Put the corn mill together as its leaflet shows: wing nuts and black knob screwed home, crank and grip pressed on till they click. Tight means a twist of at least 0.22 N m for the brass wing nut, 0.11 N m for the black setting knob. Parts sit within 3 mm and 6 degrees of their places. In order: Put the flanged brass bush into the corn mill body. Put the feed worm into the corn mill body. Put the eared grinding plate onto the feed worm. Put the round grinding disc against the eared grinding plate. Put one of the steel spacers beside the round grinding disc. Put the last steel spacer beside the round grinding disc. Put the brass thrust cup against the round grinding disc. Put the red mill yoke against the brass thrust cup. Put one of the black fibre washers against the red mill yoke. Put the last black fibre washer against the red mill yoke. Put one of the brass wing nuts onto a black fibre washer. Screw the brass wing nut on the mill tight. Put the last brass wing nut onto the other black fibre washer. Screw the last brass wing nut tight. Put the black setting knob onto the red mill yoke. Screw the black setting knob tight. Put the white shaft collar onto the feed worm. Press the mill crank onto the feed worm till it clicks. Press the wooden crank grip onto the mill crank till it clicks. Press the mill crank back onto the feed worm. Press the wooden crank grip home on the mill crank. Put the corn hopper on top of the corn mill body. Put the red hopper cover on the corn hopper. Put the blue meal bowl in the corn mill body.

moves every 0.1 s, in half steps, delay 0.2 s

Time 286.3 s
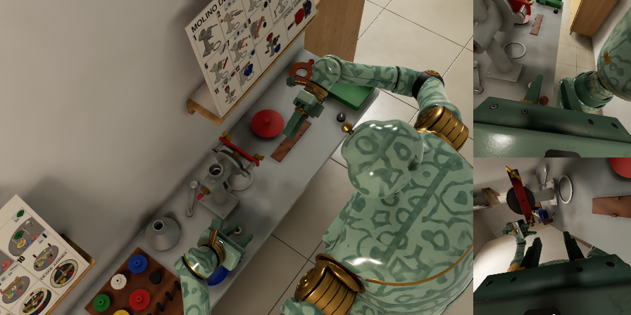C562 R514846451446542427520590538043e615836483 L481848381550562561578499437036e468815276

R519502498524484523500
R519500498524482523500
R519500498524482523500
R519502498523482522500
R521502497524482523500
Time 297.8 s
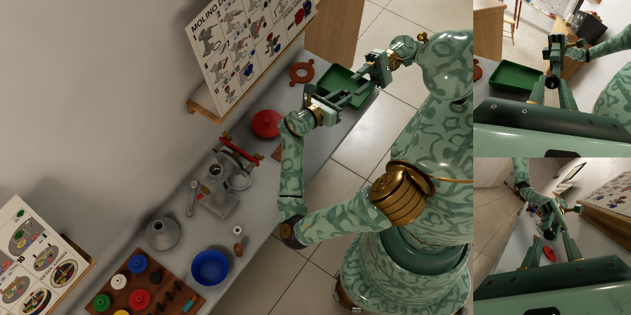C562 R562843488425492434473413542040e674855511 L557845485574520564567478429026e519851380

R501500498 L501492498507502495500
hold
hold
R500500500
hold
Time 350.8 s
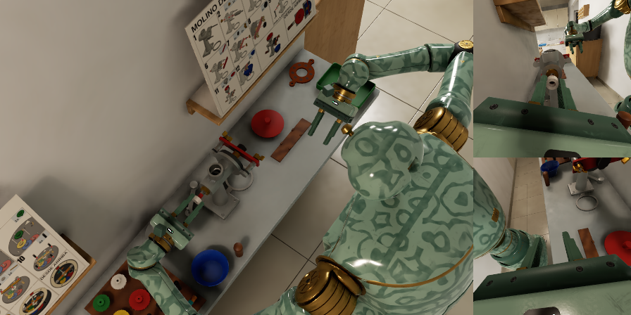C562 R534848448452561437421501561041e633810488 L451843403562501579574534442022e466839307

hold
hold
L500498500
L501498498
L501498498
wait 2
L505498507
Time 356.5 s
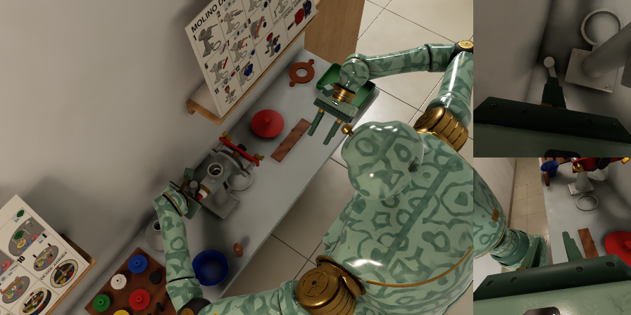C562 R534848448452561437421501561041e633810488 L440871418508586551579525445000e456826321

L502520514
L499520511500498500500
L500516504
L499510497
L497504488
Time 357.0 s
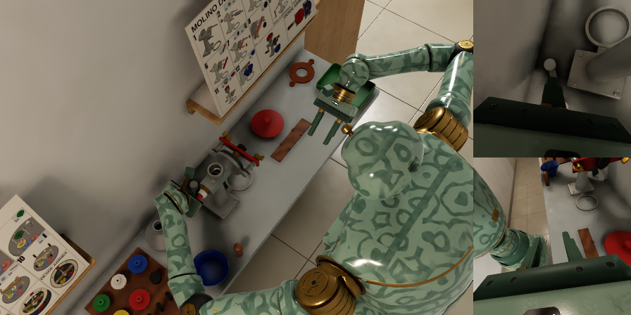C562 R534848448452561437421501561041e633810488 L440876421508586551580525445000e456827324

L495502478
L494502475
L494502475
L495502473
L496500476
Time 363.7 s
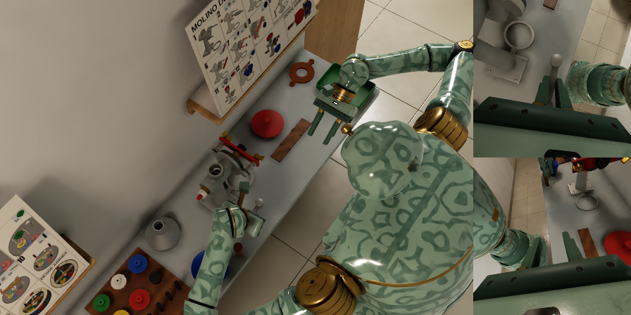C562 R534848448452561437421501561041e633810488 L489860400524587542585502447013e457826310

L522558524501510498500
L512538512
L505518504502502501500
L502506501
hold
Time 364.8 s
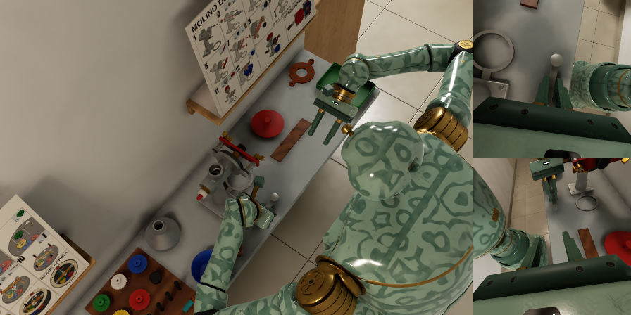C562 R534848448452561437421501561041e633810488 L496875408530587540579501439013e461835316

L500508500
L500506500
hold
L501500498
hold
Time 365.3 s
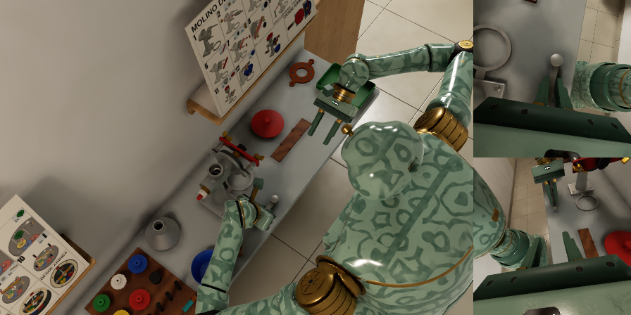C562 R534848448452561437421501561041e633810488 L496878408531586540579500439013e462836316

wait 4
L501498498500500500512
hold
hold
L500500500
L500498500
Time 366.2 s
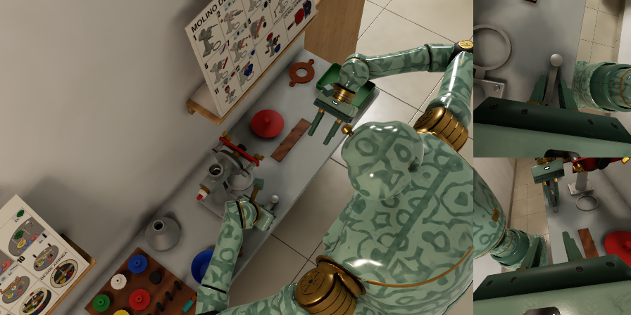C562 R534848448452561437421501561041e633810488 L496878408531586540579500439025e462836316

L499492497
L495484493
L491472487
L486462482
L487460481
L487462481
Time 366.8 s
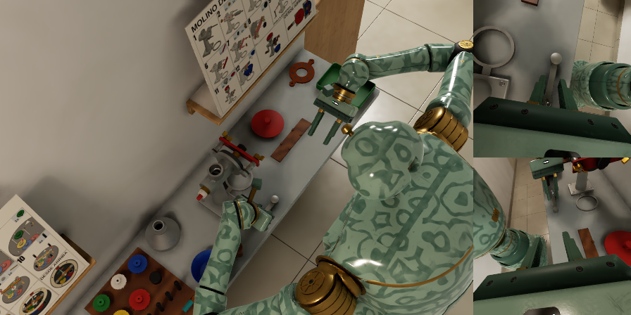C562 R534848448452561437421501561041e633810488 L494872405531586540579500439025e460833314

L491472487
L495486491
L499492497
L498496499
hold
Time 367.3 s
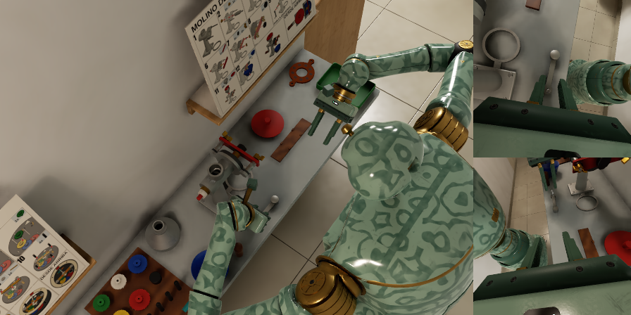C562 R534848448452561437421501561041e633810488 L492866402531586540579500439025e459829311

hold
hold
L506498505496500505500
L513496511490500511500
L520492518485500517500
L524490523480500524503
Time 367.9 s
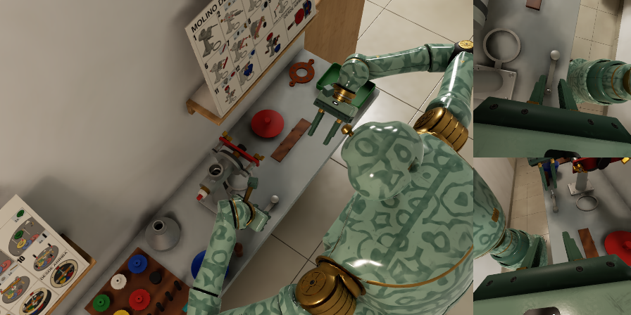C562 R534848448452561437421501561041e633810488 L492866403529588538579500439025e458829312

L526490524479500525500
L525490526476500526507
L525488526477500524500
L526488524479500525510
L524492520480500524500e514442596
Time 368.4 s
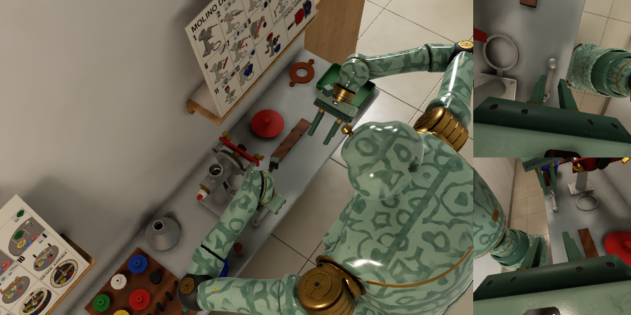C562 R534848448452561437421501561041e633810488 L498864410509598520578505438032e455822336

L520500518482500520500e517442584
L510512511489500513500
L502520505
L500516500500500500500
L500508500
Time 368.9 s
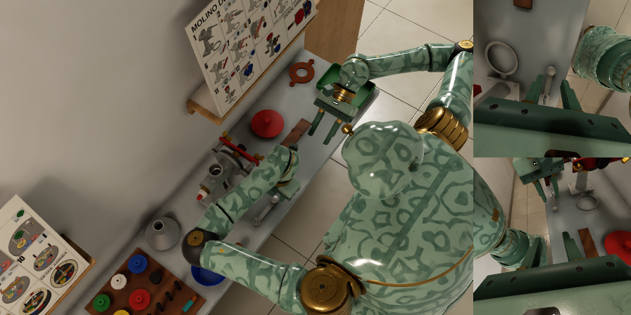C562 R534848448452561437421501561041e633810488 L503865415493600505577509437035e459811358

hold
hold
hold
L500508500
L501518503
L500530504e504508502
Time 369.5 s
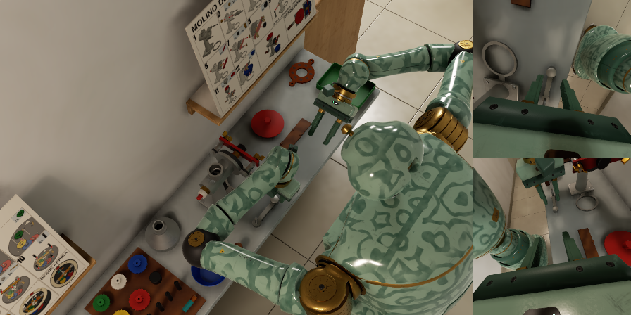C562 R534848448452561437421501561041e633810488 L503866415493600505577509437035e459811358

L498538504e504504502
L496540503e504510500
L497538501
L499528502
L499514502
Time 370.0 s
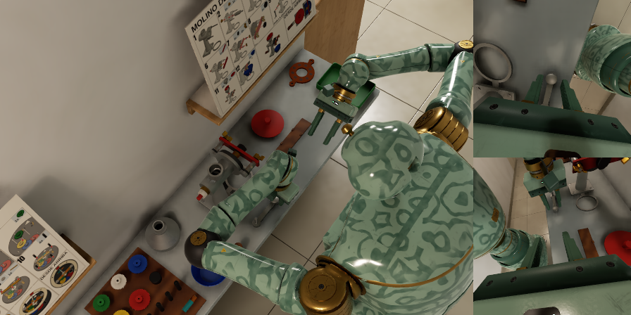C562 R534848448452561437421501561041e633810488 L502874416493600505577509437035e460814358

L500506500
hold
hold
L501498498500500500465
hold
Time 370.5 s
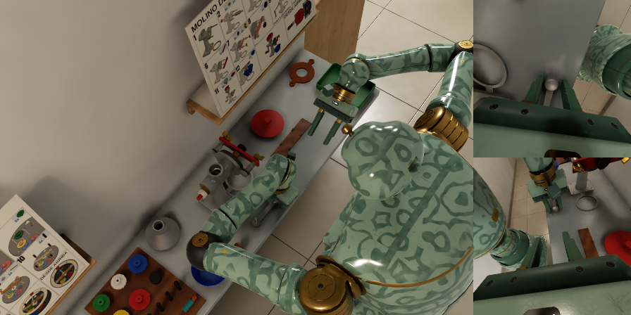C562 R534848448452561437421501561041e633810488 L502879416493600505577509437035e460816358

hold
hold
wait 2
L500486500
L500472500
L497452496501500498500
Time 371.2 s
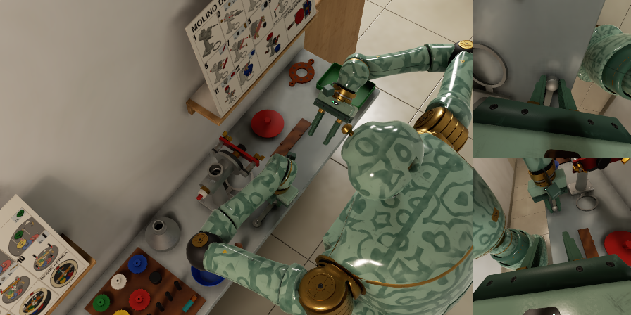C562 R534848448452561437421501561041e633810488 L502879416493600505577509437023e460816358

L495438493507500495500
L486434482514500489500
L479438474519500483500
L475442470524502478500
L475442470526502477500
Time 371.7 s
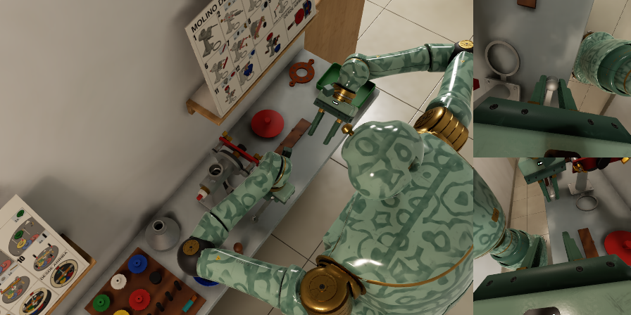C562 R534848448452561437421501561041e633810488 L499863413501599516578509438023e454810348

L475440470529502476500
L473440469529502476500
L474442467526502477500
L473440469526502477500
L473440469527502475500
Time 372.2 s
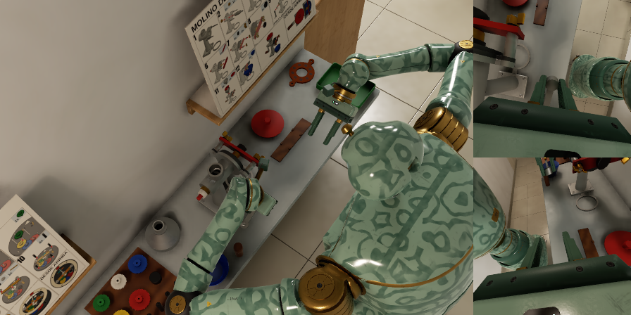C562 R534848448452561437421501561041e633810488 L493848405520590538579509439023e451812324

L473442469527502475500
L467454475527502475500
L458470482527502475500
L448490488527502475500
L441504494527502475500
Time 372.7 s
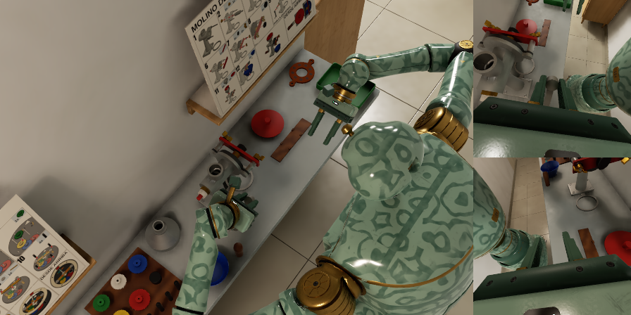C562 R534848448452561437421501561041e633810488 L485834398539571559579507439023e455811297

L436512496527502475500
L433516497527502475500
L433516497527502475500
L436516496526502477500
L436514496526502477500
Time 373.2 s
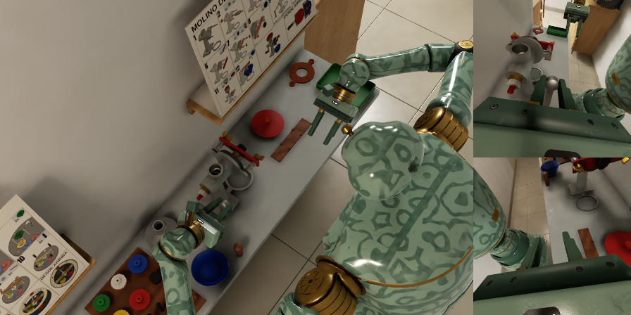C562 R534848448452561437421501561041e633810488 L468836396553543573579505439023e461816287

L436514496527502475500
L433514497527502475500
L439514497526502479500
L463510509521502484500
L490506522512502488500
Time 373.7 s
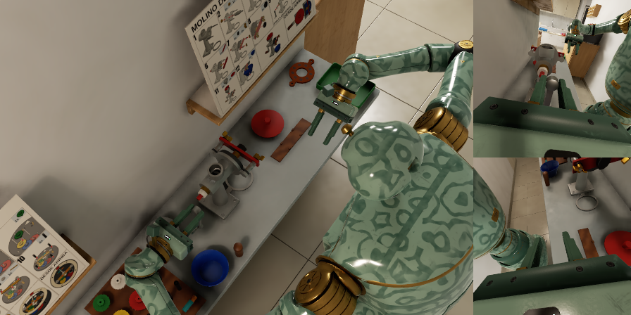C562 R534848448452561437421501561041e633810488 L448841394561507579579503439023e462829297

L508502526505502494500
L514500522
L512498512
L506498505
L504498502
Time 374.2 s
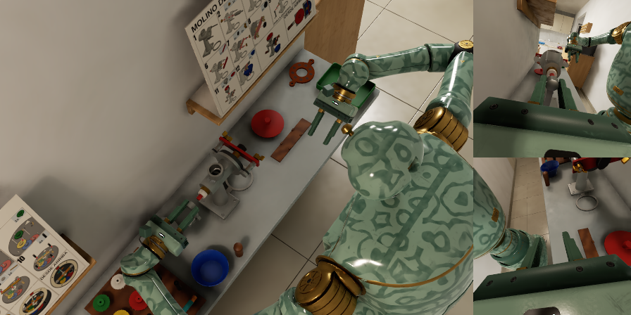C562 R534848448452561437421501561041e633810488 L448842399562499578578502438023e462833303

hold
hold
hold
L503500504
L505500507499498502500
L509500509
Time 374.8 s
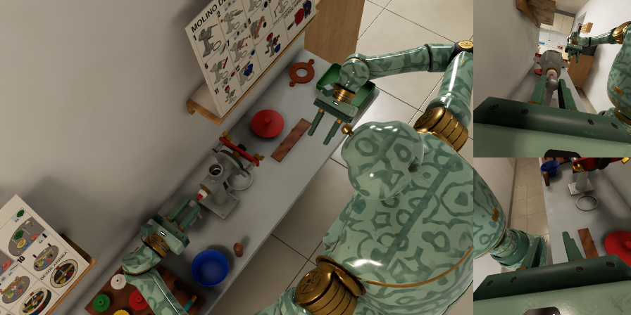C562 R534848448452561437421501561041e633810488 L448842399562499578578502438023e462833303

L509498509
L509498509
L507498508
L506498505
L505498504
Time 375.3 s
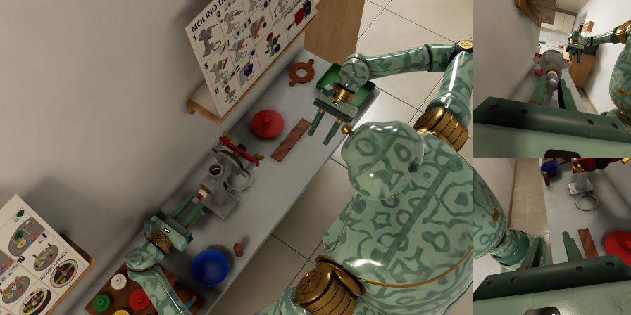C562 R534848448452561437421501561041e633810488 L451842402561500579579502439023e463833304

hold
L502498501
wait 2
L505498504
L509498509
L510498511
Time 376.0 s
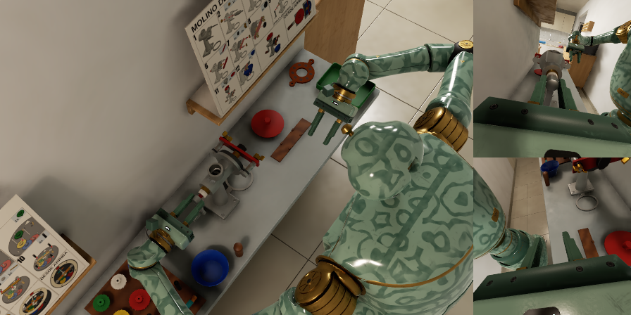C562 R534848448452561437421501561041e633810488 L451842403561500579579502439023e463834304

L511498510
L509498509
L511498510
L512498512
L514498513
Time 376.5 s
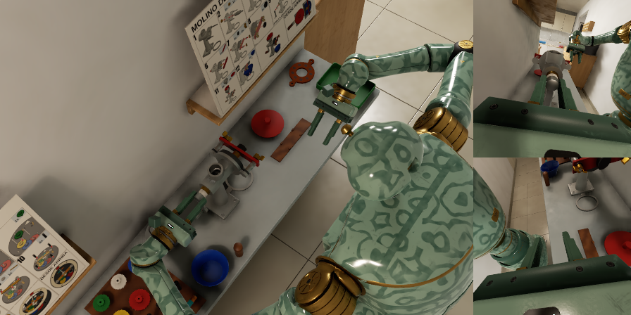C562 R534848448452561437421501561041e633810488 L452842405561500579579502439023e463834305

L514498513
hold
hold
L509498509
L506498505
L502498501
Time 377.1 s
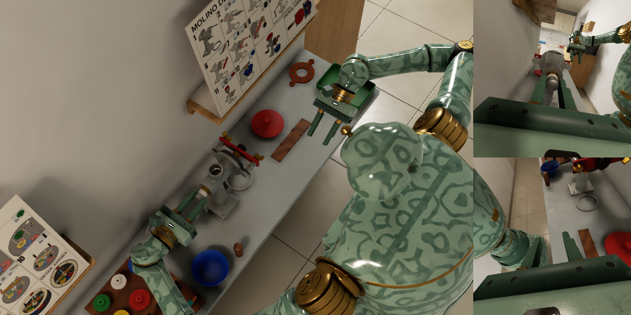C562 R534848448452561437421501561041e633810488 L453842405561500579579502439023e463835305

L499498497
L496498494
L495498491
hold
hold
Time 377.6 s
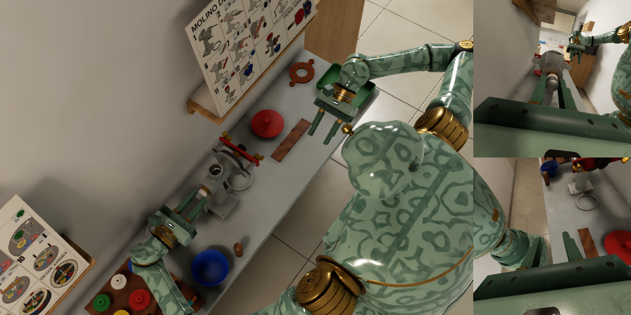C562 R534848449452561437421501561041e633810488 L452842405562500579579502438023e463834305

hold
L498498495
L500498496
L501498498
L501498498500500500512
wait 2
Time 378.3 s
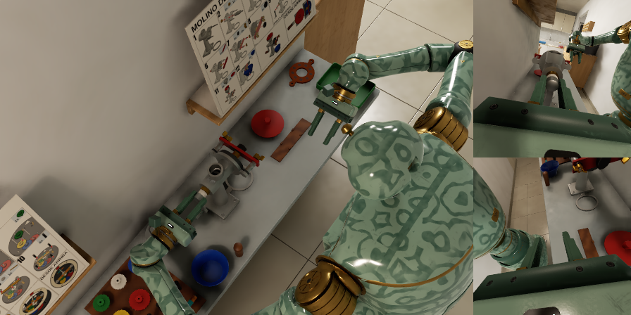C562 R534848448452561437421501561041e633810488 L453842405561500579579502439023e463834305

hold
hold
L494500490
L484500479
L480500473
L481498475
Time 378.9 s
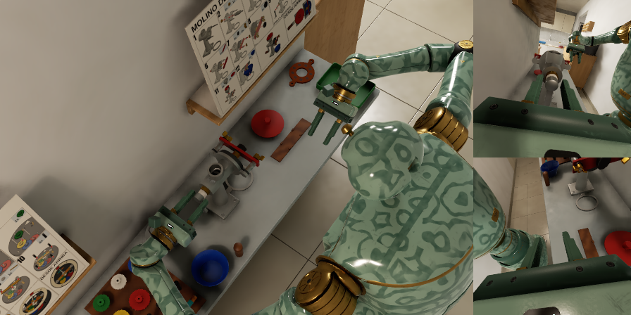C562 R534848448452561437421501561041e633810488 L452842404561500579579502439035e463834305

L489498486
hold
hold
hold
L507498495490500506500
L514498489481500515500
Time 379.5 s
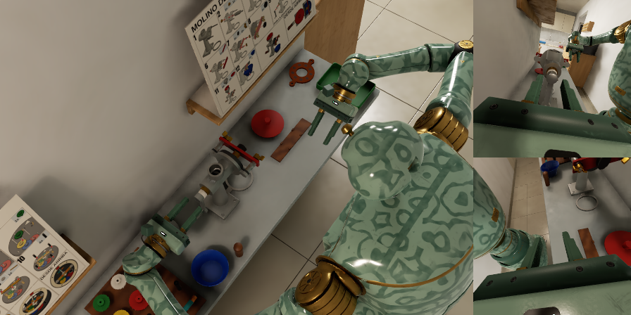C562 R534848448452561437421501561041e633810488 L448842399561500579579502439035e463833303

L519498483475502519500
L518498480472502522500
L518498480471500524500
L518498480471500524500
L518498480469502523500
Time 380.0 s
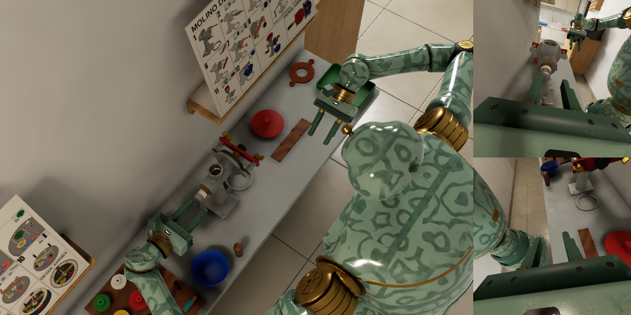C562 R534848448452561437421501561041e633810488 L452842396560525576578502438035e461824294

L518498482469502523500
L519500483471500524500
L519502483472500522500
L519504485469502523500
L519506489469502523500
